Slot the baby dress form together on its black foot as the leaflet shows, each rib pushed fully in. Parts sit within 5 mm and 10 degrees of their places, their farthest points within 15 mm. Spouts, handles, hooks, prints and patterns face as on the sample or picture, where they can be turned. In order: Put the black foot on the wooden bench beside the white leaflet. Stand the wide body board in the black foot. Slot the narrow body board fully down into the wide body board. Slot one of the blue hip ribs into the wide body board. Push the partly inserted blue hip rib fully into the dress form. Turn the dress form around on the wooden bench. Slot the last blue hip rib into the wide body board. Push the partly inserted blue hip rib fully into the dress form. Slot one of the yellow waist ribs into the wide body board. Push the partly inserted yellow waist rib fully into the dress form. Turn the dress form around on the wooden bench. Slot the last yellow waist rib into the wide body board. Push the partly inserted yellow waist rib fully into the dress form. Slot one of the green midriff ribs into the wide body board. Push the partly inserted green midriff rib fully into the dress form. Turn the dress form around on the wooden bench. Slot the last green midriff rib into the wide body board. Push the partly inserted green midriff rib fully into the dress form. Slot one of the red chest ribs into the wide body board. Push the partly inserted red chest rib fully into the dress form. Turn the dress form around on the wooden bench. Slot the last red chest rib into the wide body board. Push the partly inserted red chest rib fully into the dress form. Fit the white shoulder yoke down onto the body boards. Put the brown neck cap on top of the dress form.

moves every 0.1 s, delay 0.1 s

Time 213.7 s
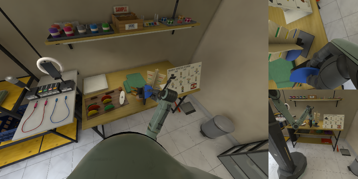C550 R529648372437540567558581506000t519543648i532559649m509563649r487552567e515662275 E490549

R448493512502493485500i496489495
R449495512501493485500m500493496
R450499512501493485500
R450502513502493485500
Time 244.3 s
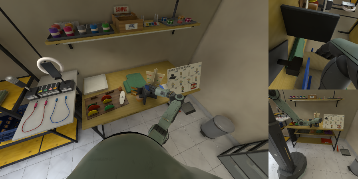C550 R559676403497544590401485504115t519468637i527630646m505617650r484639638e537650287 E490549

R497499500500498501500m500490500
R497499500500498501500m500490500
R497499500500498501500t501503502i500498501m500499500r500499500
R496500501500498501500t501515507i500491503m500498500r500498501
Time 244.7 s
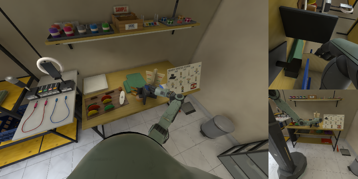C550 R558676403493544590401484501115t519468636i527630646m506608650r484639638e537650288 E490549

R497500501500498501500t501526510i500484504m500495500r500496501
R498500500500498501500t501529510i500483504m500492500r500496501
Rt501522506i500488502m500492499r500497501
R498500500t501526505i500483503m500481498
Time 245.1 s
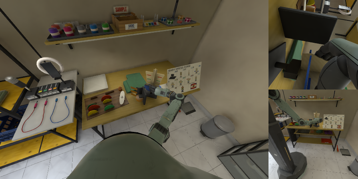C550 R557676403491544589402483499103t519487646i527613651m506606650r484634639e538649289 E490549

Rt501527504i500484502m500480497
Rt500517503i500491501m500487498
R501501500t500502500i500503499m500501500
Rt499495498i500508499m500506500r500501500
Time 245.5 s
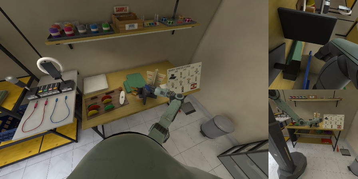C549 R557676403492544589401483499090t520494648i527606652m505599650r484634640e538649289 E490549

Rt499494498i500508499m500506500r500501499
R501500500m500505500r500502499
Rt500493497i500508499m500507500r500504497
Rt501493498i500507500m500509500r500504498
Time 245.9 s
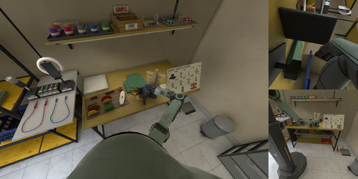C550 R557676403491544589402482499105t519487645i527615651m505607650r484636638e538649289 E490549

Rm500511500r500503499
Ri500505499m500511500r500501501
Rt500500501m500511500r500499501
Rt500501501m500507500r500498502
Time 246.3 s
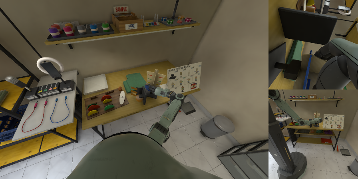C550 R557676403491544589402482499115t520481644i527623650m505621650r484639638e538649289 E490549

Rt500502502r500497502
R500499499t500503502r500497502
R500496493r500497502
R501493486t500503502
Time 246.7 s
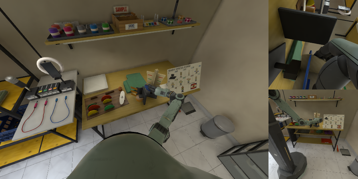C550 R557675401491544589402483499115t519484646i527624650m505624650r484635640e538649288 E490549

R501492483t500503501r500498502
R501492484t500503501r500497502
R502493484t500503501r500497502
R502492484r500497502
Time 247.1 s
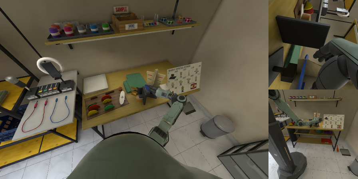C550 R558672394491544589402483499115t519487648i527624650m505624650r484632642e536653283 E490549

R501492484r500497501
R501492485r500497501
R501495491r500497501
Rr500497502
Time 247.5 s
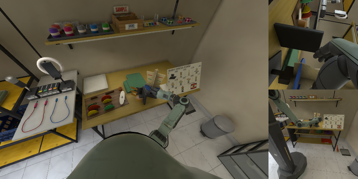C549 R558668388491544589402483499115t519488648i527624650m505624650r484629644e535655279 E490549

R500500500r500497501
Rr500497501
hold
Rr500497501
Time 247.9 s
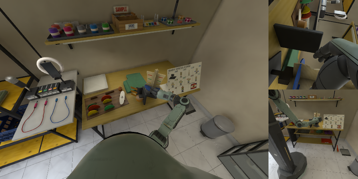C550 R558668388491544589402482499115t519488648i527624650m505624650r484625645e535655279 E490549

Ri502501500m501501500r499477500
Rt500499500i503501500m502501500r500440483
Ri503501500m503501500r502431453
Rm502501500r503451438
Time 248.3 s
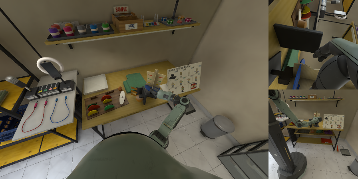C550 R558669388491544589402482499115t519487648i530625649m507625650r484566628e535655279 E490549

Rr502483453
hold
Rr501500494
R499499500t500505501i500499500m500499500
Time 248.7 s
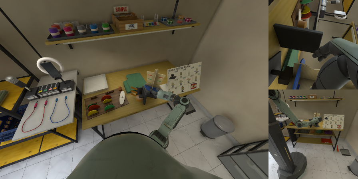C550 R558668388491544589402482499115t519487648i531624650m508625650r486549581e535655279 E490549

R497492496497502503500t500509501i500495500m500495500r500500499
R493485491494503506500t500511501i500493500m500492500
R486478487492504509500t500511500i500493499m500490500
R478476483491506511500t500511500i500495498m500489500
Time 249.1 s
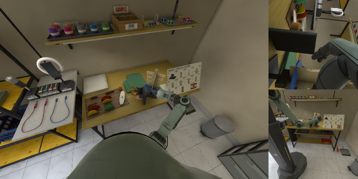C550 R555663385491550586403475504097t520499649i530614651m508618650r486549580e533657277 E490549

R469478481489506512500t500511500i500494499m500489500
R462481480488506513500t500511500i501492500m500489500
R457487479488506512500t500511500i501490500m500489500
R454492479488505511500t500510500i500489500m500489500
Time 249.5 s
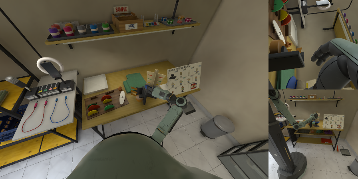C550 R539655375489563577411460520072t520513649i531605650m508604650r486549580e523662269 E490549

R452496481488504511500t500509500i500489500m500489500
R450498483488504511500t500508500i500489500m500489500
R450500485488504510500t500508500i500489500m500489500
R449502486489503509500t500509500i500489500m500489500
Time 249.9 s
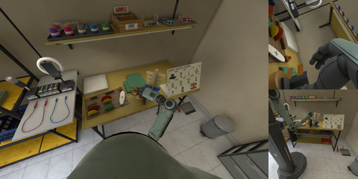C550 R518655367484574565419452535048t520523649i531591650m508590650r486549580e512666261 E490549

R449503489489503509500t500509500i500489500m500489500
R449503491489503509500t500510500i500489500m500489500
R449504492490503509500t500510500i500489500m500494500
R449505493490502509500t500504500i500494500m500494500
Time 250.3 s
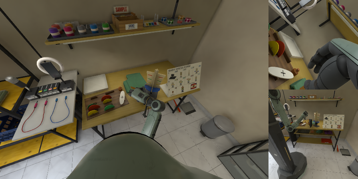C550 R495656362477582553428449547023t520535649i531577650m508577650r486549580e504668254 E490549

R449505494490502509500t500504500i500496500
R449506494490503509500t500502499i500498499m500498499
R448507494490503509500t500508498i499495499m500496498r500500497
R448506494491502509500t500501500i500499500m500499500r501500500
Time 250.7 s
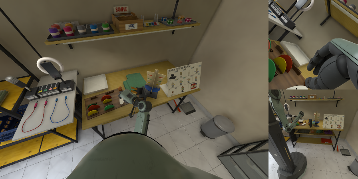C550 R472659359468586540437449558013t520540648i531572649m508573649r486549579e500669249 E490549

R449507495491502509500t500504499i500498500m500498500r500500499
R449509495491502509500t500506498i500497499m500497499r500500497
R449509495491503509500t500498500i500501500m500501500r500500501
R449509494491503509500
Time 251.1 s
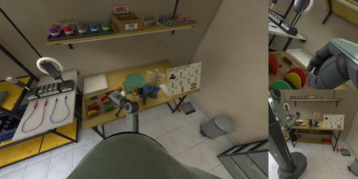C550 R449663356459586529446451568006t520545647i531569649m508570649r487549577e499669246 E490549

R449510494491502509500r500500503
R449512494491502509500t500498501
R450514494491503508500
R451516494492503508500
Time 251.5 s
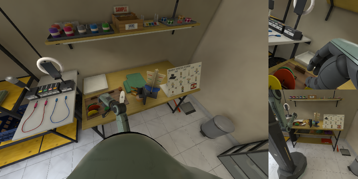C550 R426668352449584519455455577014t520539648i531572650m508573649r487549580e498669247 E490549

R453518494493502508500
R457521494493502507500
R468521495495502505500
R478519497497501503500
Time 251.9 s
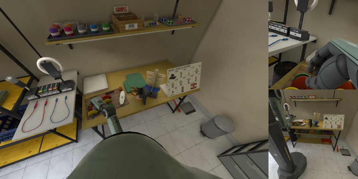C550 R408676349442580512461459583014t520539649i531572650m508573649r487549580e496669248 E490549

R489512499
R497504500500500501500
hold
hold
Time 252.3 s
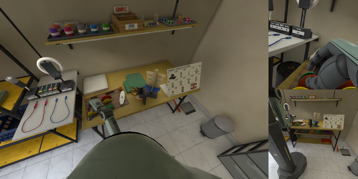C550 R405679349440579512462459583014t520539649i531572650m508573649r487549580e496669248 E490549

hold
R499510499
R498519498499501500500
R497523497
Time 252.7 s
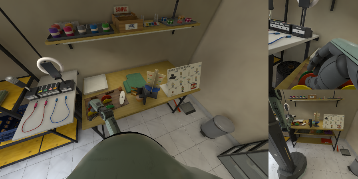C550 R404683349440580511463460584014t520539649i531572650m508573649r487549580e496669247 E490549

R496523497
R496520498
R497515499t500502500i500499500m500499500
R498508500495500497500t500505500i500496500m500496500
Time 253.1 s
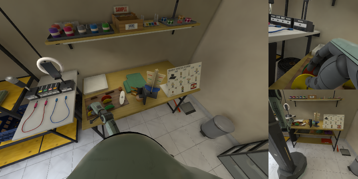C550 R403691348440579511463460584013t520540649i531572650m508573649r487549580e497669246 E490549

R499502502490500495500
R499499502492500497500t500505500i500496500m500496500
R500500501496500498500t500504500i500495500m500496500
R500497501496500497500t500504500m500496500
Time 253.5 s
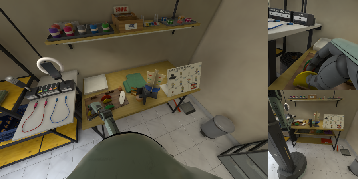C550 R402692348444583503461471588003t520545649i531567650m508568650r487549580e495668250 E490549

R500493502493500496500t500499500i499500500m500495500
R499492502490500495500t500507498i499497499m500498499r500500499
R498491503488499494500t502520493i498491497m500493496r500500497
R498489503488499494500t504532486i497485494m499489493r500500496
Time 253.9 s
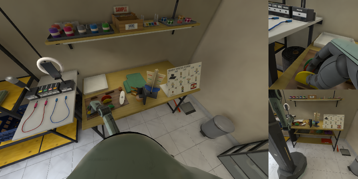C550 R402689348451587489459489591000t520547649i530566650m508566649r487549578e490667257 E490549

R499486503489500494500t504533485i497484493m499486492
R500480501493500496500i497483492m498485492r500500497
R500475500r500500497
R500483500t504532485r500500497
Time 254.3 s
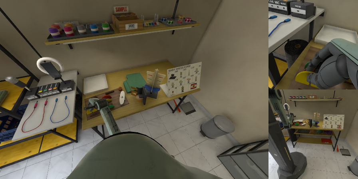C550 R402681348455587481459498591000t520548648i531565650m506565649r487549574e486665265 E490549

R500494500i496484493r500501497
Rr500501497
hold
R501498500r500501497
